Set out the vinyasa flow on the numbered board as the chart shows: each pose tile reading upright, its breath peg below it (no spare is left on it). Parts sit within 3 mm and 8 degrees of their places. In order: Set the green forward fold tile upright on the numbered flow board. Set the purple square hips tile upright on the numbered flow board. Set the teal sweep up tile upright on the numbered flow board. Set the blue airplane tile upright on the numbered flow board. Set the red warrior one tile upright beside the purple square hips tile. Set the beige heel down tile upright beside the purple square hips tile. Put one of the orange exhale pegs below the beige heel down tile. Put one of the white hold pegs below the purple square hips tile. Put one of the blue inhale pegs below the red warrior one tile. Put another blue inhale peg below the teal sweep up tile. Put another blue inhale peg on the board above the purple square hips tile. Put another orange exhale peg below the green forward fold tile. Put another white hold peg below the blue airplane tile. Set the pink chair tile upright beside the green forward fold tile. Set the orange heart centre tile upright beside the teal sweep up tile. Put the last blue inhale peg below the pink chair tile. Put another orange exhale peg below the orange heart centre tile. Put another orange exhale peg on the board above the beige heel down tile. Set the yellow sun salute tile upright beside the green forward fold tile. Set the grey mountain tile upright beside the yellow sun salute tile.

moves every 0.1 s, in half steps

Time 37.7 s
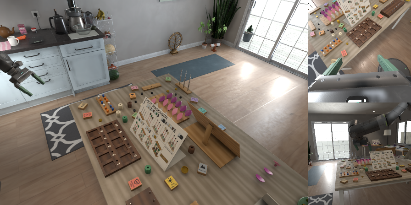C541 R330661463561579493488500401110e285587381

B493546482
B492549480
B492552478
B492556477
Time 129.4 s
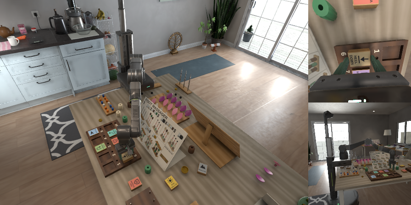C541 R464748405500600500415500447067e475652490

hold
hold
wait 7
R501498502503500501500
R503500503508498503500
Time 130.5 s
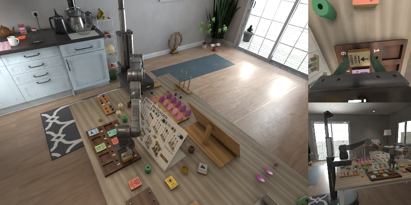C541 R463748406499600501415500447067e475652490

R503504503
R501508502
R499506503
R499508503
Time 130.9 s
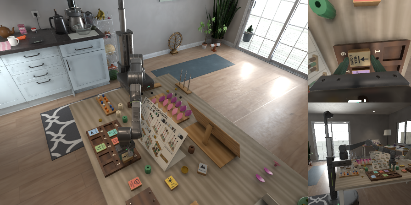C541 R464749406498600503416500446067e475656489

R501512502
R501510502
R501508504
R501508504
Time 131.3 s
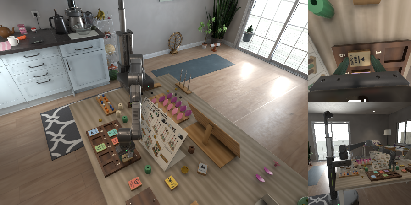C541 R464752406498600503416500446067e475657489

hold
R501498502
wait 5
R499498503500500500510
R499498503500500500508
hold
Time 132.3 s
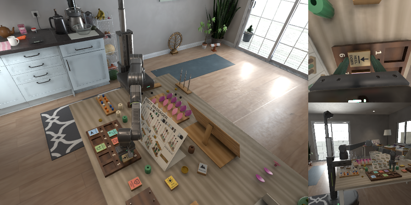C541 R464752405498600503416500446067e475658489

R501498504
hold
hold
R501496502
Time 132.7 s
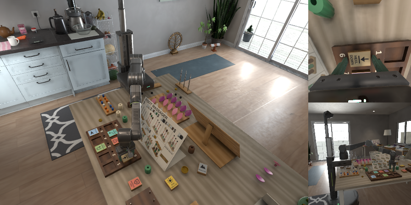C541 R464752406498600504416500446075e475658489

R499482503
R498466505
R491450521
R481444544500502500460
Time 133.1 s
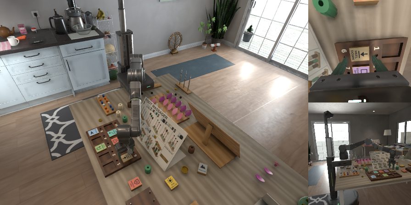C541 R462745408498600503416500446075e475651490

R464448577500512500460
R449464605500522500460
R442478618500536500500
R442486623500548500500
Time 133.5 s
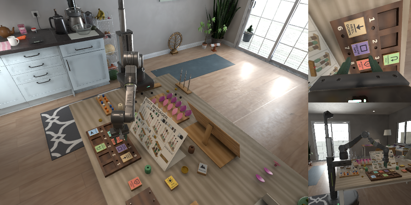C541 R451738430499600503407500465044e469626499

R442494623500554500476
R442496623500556500500
R442498623500556500500
R442498623500556500500
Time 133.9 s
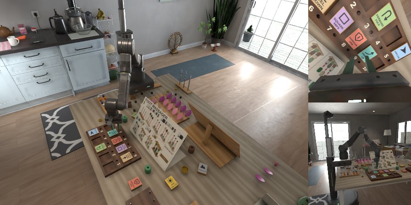C541 R439738455501600502400500505031e461610510

R442498623500554500500
R440496623500554500500
R439496622501556502500
R441498621501556502500
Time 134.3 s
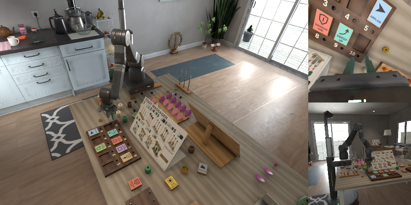C541 R426737481501600501411500545031e452601520

R441498621499554503500
R441498621499554503500
R441502621500552500500
R442508618500548500500
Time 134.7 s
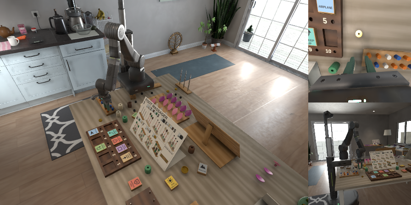C541 R413738507501600500435501576031e442595530

R446516608501534502500
R457524591501520502500
R474532558
R489534526
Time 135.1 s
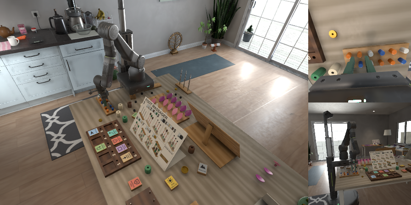C541 R405743523501600500446501584031e431596534

R499526507
R501516502
hold
hold
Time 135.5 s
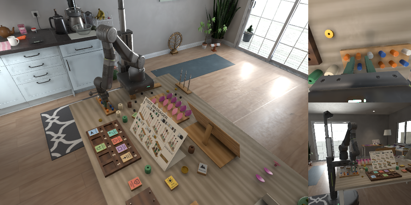C541 R405747523500600500446500584031e429599531

hold
hold
hold
R502502499
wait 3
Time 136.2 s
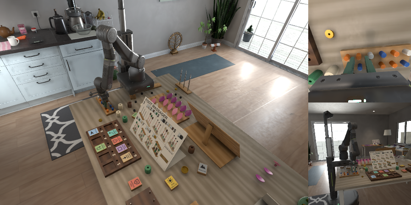C541 R405747523500600500446500584031e429599531

R506514498
R507528497
R507530497
R504522499
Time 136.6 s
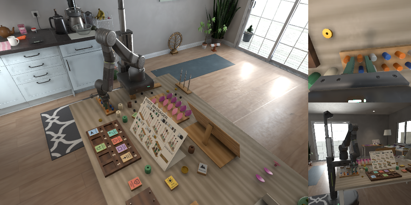C541 R406752522500600500446500584031e427603527

hold
R501502502
hold
R501500502500502500469
hold
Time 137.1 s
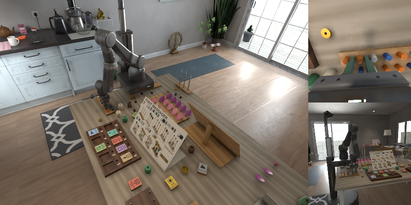C541 R406753522500600500446500584031e427604526

hold
hold
hold
hold
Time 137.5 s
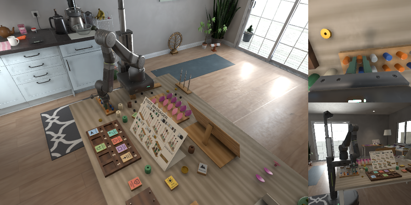C541 R406753522500600500446500584017e427605526

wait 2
R502484499
R502466499
R508444493
R517430478
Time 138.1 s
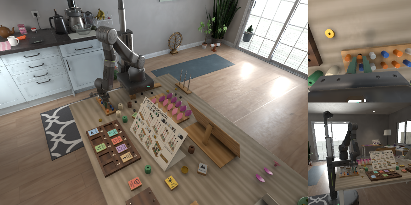C541 R406747522500600500446500584017e430599530

R537430446
R556440415
R568458395
R572474389
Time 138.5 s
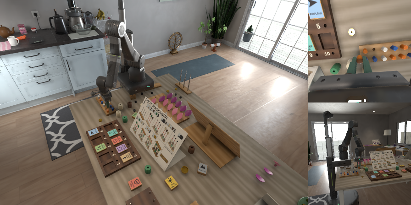C541 R416734505500600500446500584017e445592533

R574488388
R575496388
R575500386
R573500386
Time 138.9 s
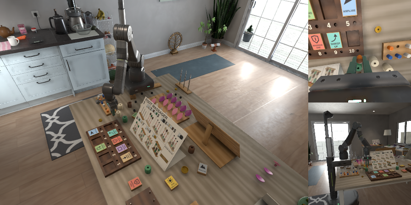C541 R432733481500600501446499584017e456596525

R574498388
R574498388
R574500388
R572500389
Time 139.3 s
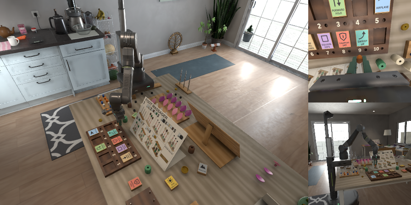C541 R448733456500600501446499584017e466605515

R572500389
R574502388
R574508388
R569516394
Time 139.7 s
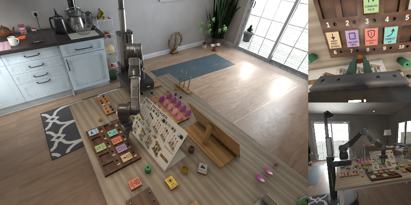C541 R464734432500600501446499584017e474618504

R558530410
R546542432
R524546462
R508542488
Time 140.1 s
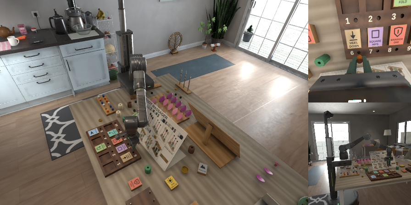C541 R473742416500600501446499584017e480635496

R500528500
R501514502
R501504502
hold
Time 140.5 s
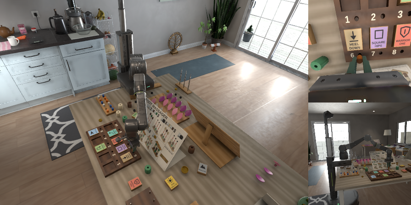C541 R474746416500600500446500584017e480638495

hold
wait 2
R500496504
hold
hold
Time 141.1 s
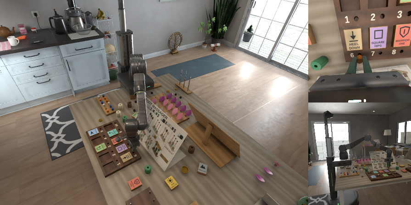C541 R473746416500600500446500584017e480638495

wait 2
R499502503
R499508503
R501510502
R501510502
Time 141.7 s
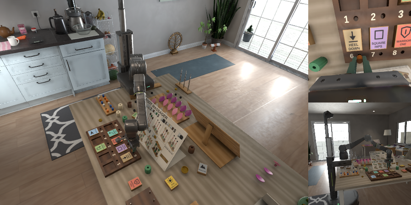C541 R473748416500600500446500584017e480639494

R501508504
R501508504
R501510502
R501510502
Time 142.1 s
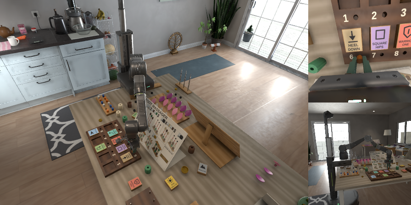C541 R473750416500600500446500584017e480641494

R499510503
R499508503
R501510502
R501510502
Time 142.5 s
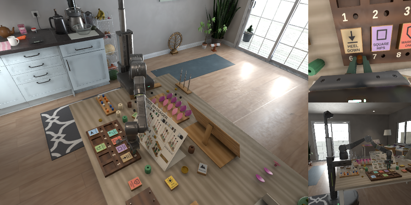C541 R473753416501600500446500584017e480642493

R501498502
hold
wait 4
R499498503500500500510
R499498503498502501508
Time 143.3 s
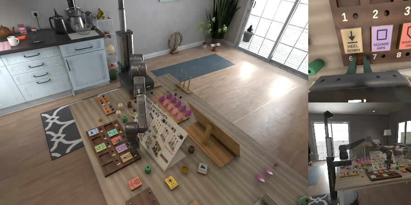C541 R473753416501600500446500584017e480642493

hold
hold
hold
hold
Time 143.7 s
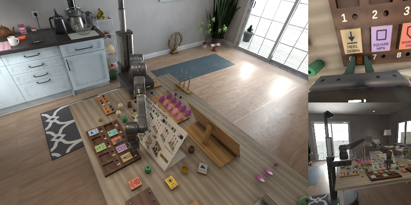C541 R473753416500600500447500585025e480642493

hold
R501488504
R501472504
R496454512
R486444529500500500506
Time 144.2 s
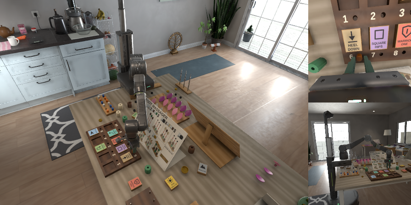C541 R473748417500600500447500585025e480638495

R471446557
R455458587
R444470607
R440480613
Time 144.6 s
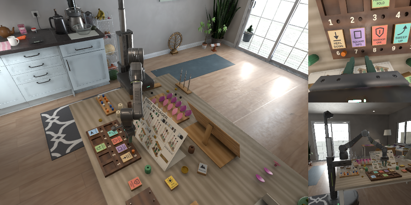C541 R464739434500600499447501585031e475620504

R442490614503498501500
R441496616
R441496616
R441496616500500500500
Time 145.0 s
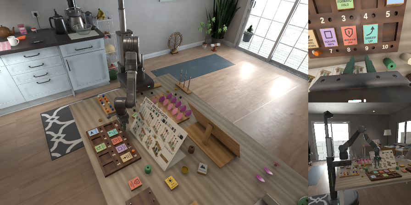C541 R451738458500600500446500584031e468606513

R441498615
R441498615
R441498615500498500500
R441498616
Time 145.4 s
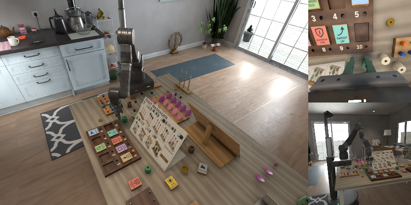C541 R438737482500600499446501584031e459598522

R441496616
R441496615
R441498615
R441500615503498501500
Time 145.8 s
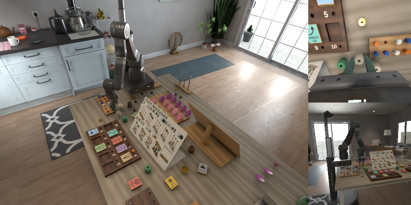C541 R425737506501600499445501584031e449592531

R441504615
R441508615
R447514603
R457522586
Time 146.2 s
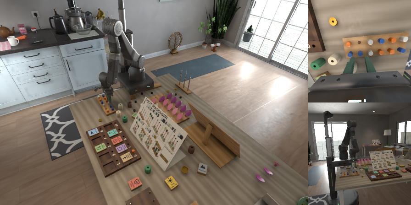C541 R413739530501600500445501583031e436591538

R471530557
R485534528
R497528508
R500518500
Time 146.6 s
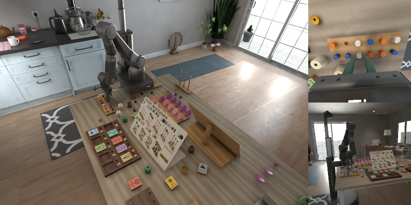C541 R409746538500600500445500583031e427596536

R502508499
hold
hold
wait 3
R502500499
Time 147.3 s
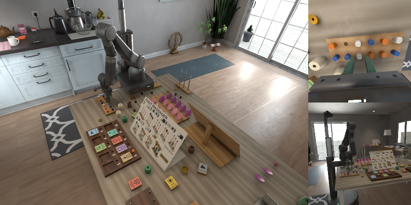C541 R409747538500600500445500583031e427597535

hold
hold
R503502501
R503516501
R501532502
